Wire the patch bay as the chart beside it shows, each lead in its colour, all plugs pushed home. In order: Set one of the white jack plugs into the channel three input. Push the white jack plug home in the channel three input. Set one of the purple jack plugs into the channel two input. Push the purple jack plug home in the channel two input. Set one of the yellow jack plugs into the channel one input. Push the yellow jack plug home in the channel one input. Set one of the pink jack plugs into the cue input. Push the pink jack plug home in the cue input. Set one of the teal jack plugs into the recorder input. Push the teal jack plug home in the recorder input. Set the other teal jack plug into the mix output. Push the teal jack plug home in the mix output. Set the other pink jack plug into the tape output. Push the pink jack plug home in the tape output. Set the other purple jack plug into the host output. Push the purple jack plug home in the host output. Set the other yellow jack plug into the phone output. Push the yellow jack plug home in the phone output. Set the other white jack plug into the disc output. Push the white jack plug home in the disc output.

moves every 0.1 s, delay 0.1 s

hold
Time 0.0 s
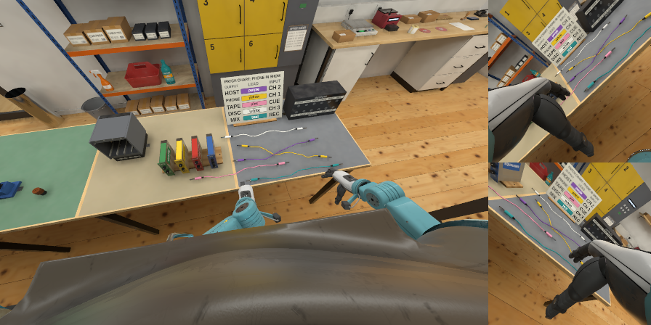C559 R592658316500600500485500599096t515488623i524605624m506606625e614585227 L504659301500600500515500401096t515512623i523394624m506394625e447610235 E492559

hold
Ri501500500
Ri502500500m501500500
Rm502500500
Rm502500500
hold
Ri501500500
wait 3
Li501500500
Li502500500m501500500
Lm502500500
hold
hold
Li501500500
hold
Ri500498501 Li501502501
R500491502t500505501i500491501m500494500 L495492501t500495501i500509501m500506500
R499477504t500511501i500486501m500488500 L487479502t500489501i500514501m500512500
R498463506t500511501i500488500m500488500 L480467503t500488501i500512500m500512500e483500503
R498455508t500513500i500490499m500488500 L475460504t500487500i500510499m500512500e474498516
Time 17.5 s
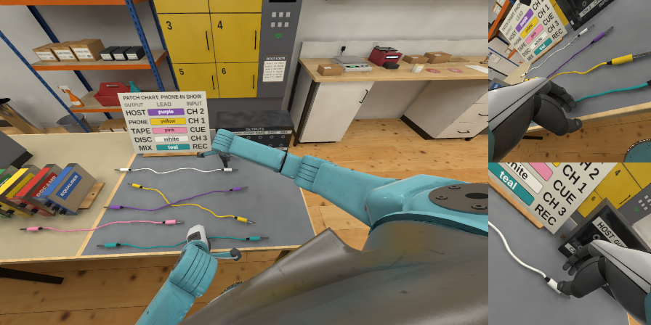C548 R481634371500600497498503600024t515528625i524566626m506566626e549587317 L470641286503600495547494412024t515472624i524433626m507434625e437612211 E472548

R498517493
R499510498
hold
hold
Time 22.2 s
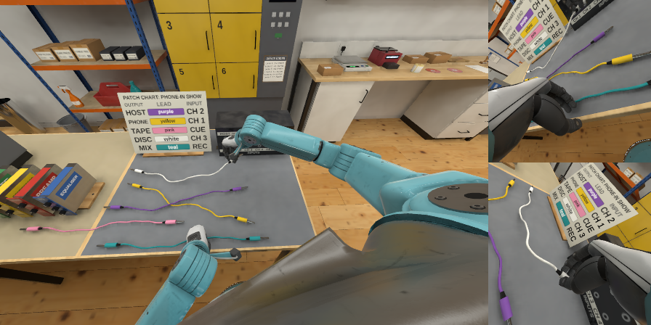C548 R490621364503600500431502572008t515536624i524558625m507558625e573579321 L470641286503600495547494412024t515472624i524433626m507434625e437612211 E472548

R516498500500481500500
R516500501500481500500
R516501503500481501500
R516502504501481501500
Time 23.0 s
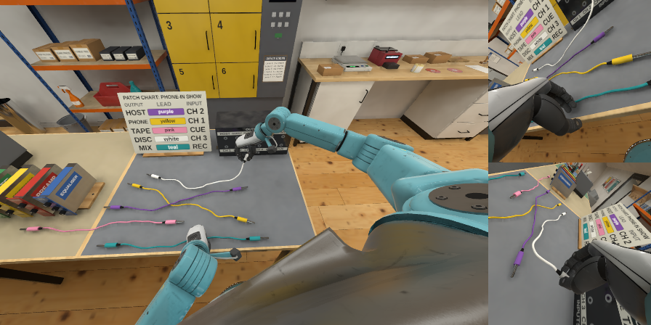C548 R503622366501600503403501524008t515536624i524558625m507558625e585571320 L470641286503600495547494412024t515472624i524433626m507434625e437612211 E472548

R507512515501482500500
R503512516500486500500
R500511515500491500500
R500507509501496500500
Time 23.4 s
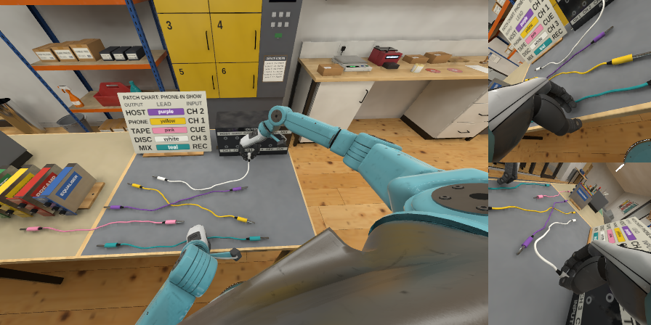C548 R506627372500600503400500499008t515536624i524558625m507558625e579572322 L470641286503600495547494412024t515472624i524433626m507434625e437612211 E472548

R500503503
Rt504525489
hold
R500500501
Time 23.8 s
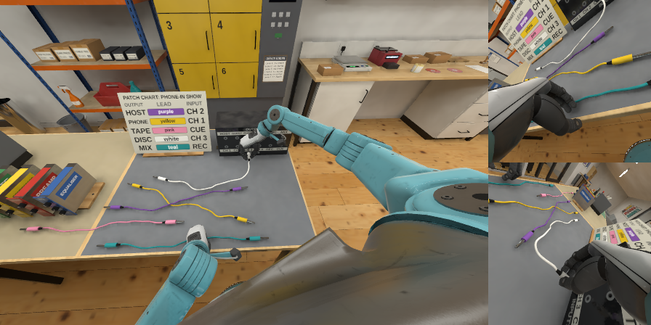C548 R506628375500600504400500495008t516536624i524558625m507558625e576573323 L470641286503600495547494412024t515472624i524433626m507434625e437612211 E472548

R501500503500499500500
R501500504500498500500
R501500505500498500500
R501501505500498500500
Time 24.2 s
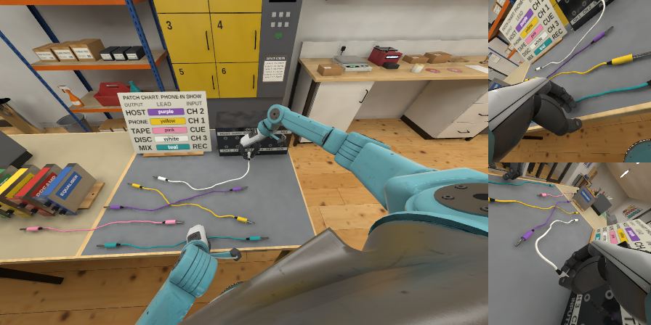C548 R506628376500600504400500494007t516536624i524559626m507558625e575573324 L470641286503600495547494412024t515472624i524433626m507434625e437612211 E472548

R501501505
R500500505
R500499506
R500500506
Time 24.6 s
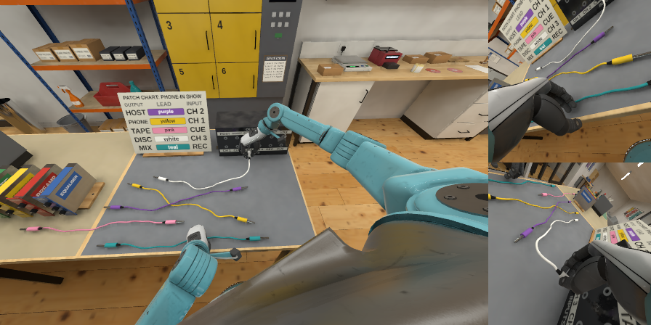C548 R507629378499600504400500492007t516536624i524559626m507558625e572573325 L470641286503600495547494412024t515472624i524433626m507434625e437612211 E472548

R500499506
R500499505
R500499503
hold
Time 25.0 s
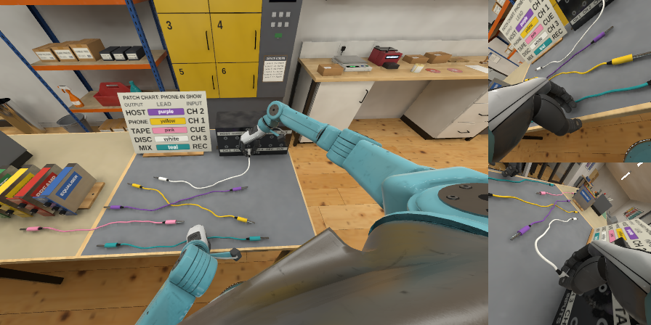C548 R507628380499600504400500492007t516536624i524559626m507558625e570572326 L470641286503600495547494412024t515472624i524433626m507434625e437612211 E472548

hold
R500499501
R500498503
R500498505
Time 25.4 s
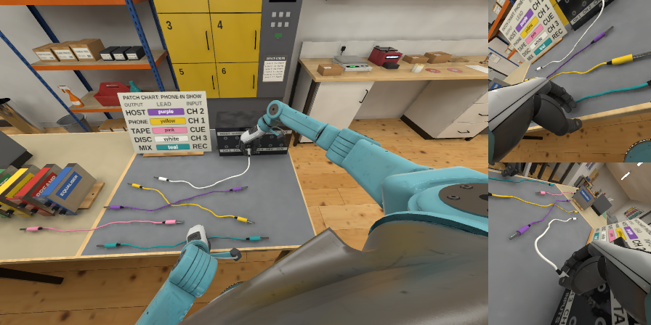C548 R507628381500600504400500492007t516536624i524559626m507558625e570572326 L470641286503600495547494412024t515472624i524433626m507434625e437612211 E472548

R500499507
R500500508
R500499509
hold
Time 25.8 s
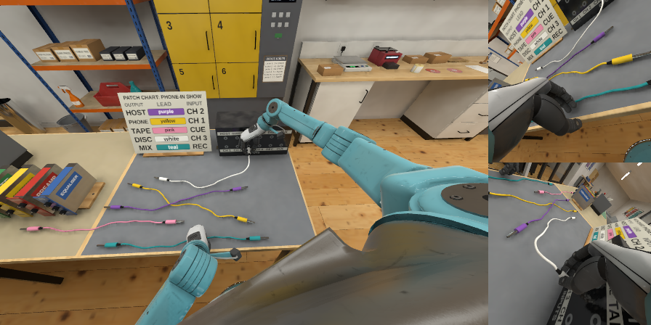C548 R507628384500600504400500492007t517536624i524559626m507558625e567571327 L470641286503600495547494412024t515472624i524433626m507434625e437612211 E472548

hold
R500500503
R500500503
Rt501524490m498486493
